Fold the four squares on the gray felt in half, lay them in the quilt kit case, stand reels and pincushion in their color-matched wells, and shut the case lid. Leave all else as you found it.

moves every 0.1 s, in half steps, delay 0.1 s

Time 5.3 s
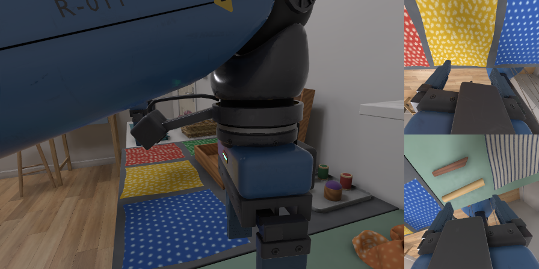C514 R514547292500600500510500400094e447501251 L456547420500600500510500400094e411512358

hold
B500501500
B499505501
B499510503
B498515504
B498520505
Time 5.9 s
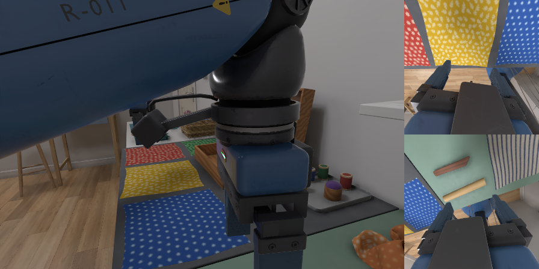C514 R514547294500600500510500400094e447501253 L455547422500600500510500400094e410512361

B497525506
B497529507
B496533508
B496537509
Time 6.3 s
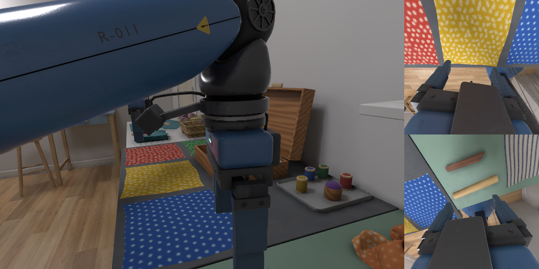C514 R511547308500600500512500401094e445501265 L450547434500600500512500401094e407512372

B496540510
B495542510
B494545511
B494548512
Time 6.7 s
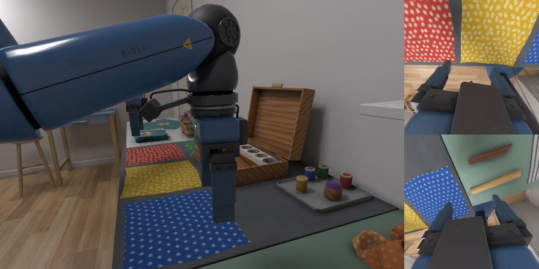C514 R507547329500600500515500401094e441501284 L442547454500600500515500401094e400512390

B495550512
B494551512
B494552513
B494553513
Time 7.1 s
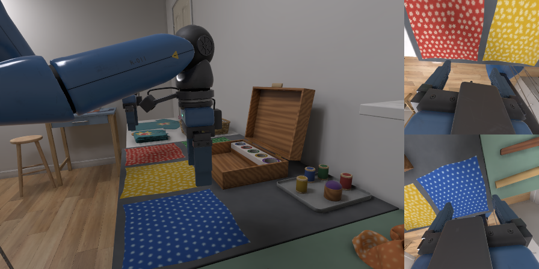C514 R500547355500600500518500402094e436501309 L430547478500600500518500402094e391512412

B494553513
B493552513
B494551513
B494550512
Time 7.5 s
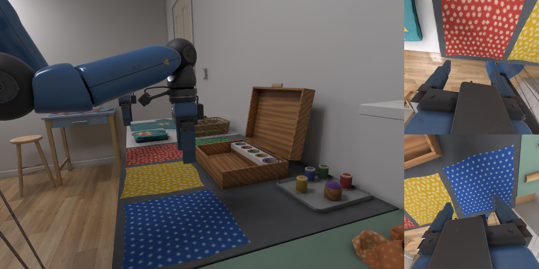C514 R491547384500600500522500403094e429501334 L417547503500600500522500403094e380512436

B494548512
B495546511
B496544511
B496541510
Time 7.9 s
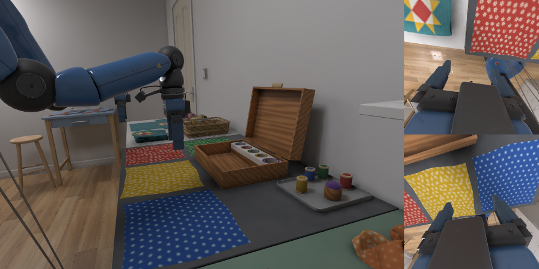C514 R482547409500600500526500403094e422501357 L403547526500600500526500403094e369512457

B495537509
B496533508
B497528507
B497524506
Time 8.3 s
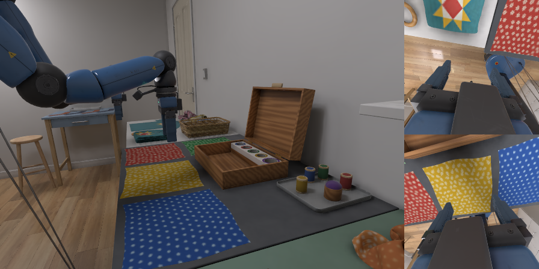C514 R475547429500600500529500404094e416501375 L392547543500600500529500404094e360512474

B497520505
B498516504
B499511503
B500506501
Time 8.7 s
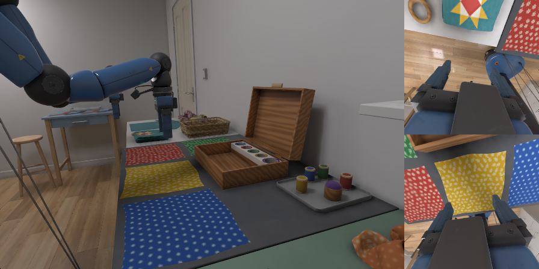C514 R470547440500600500530500405094e413501385 L386547552500600500530500405094e355512482

L501498497
hold
hold
hold
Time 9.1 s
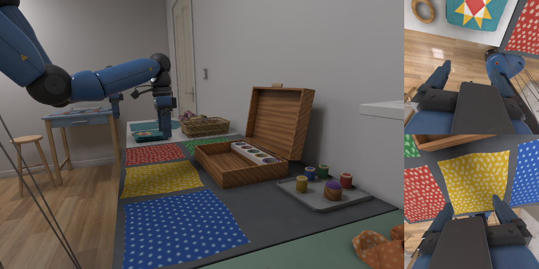C514 R470547441500600500530500405094e412501387 L385547554500600500530500405094e355512484

R498498501
hold
hold
hold
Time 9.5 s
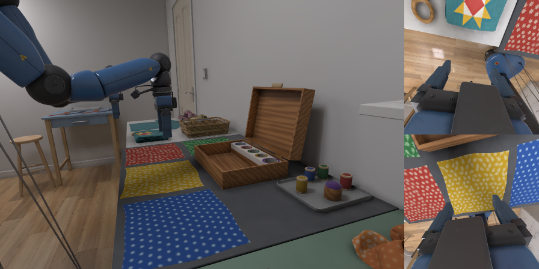C514 R470547441500600500530500405094e412501387 L385547554500600500530500405094e355512484

hold
hold
B502500501
B506501503
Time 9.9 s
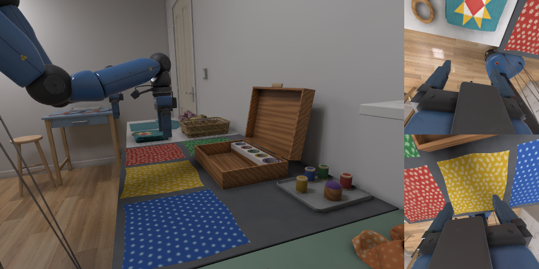C514 R470547441500600500530500405094e412501387 L385547554500600500530500405094e355512484

B512501505
B517501508
B521502510
B525502511
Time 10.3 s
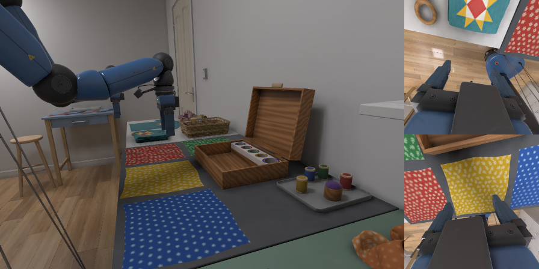C514 R473547445500600500532500405094e417501390 L387547556500600500532500405094e358512486

B528502512
B530503514
B532503515
B534503515
